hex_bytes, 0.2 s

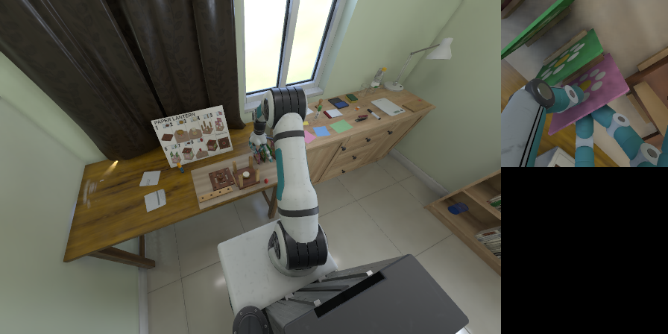R 43 769 699, -3 100 -2, -93 -4 -38, 14, tips 0 -15 146, 113 -37 129, 8 12 146, -9 12 146, -109 -36 133. Base. Head -22 53. Camera 1621, 0 80 60, 100 0 0

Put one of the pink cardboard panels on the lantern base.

800800800800800800E9A8008148008008008007F97F17FF80E7F17FF7E97FF7E9800800800800800
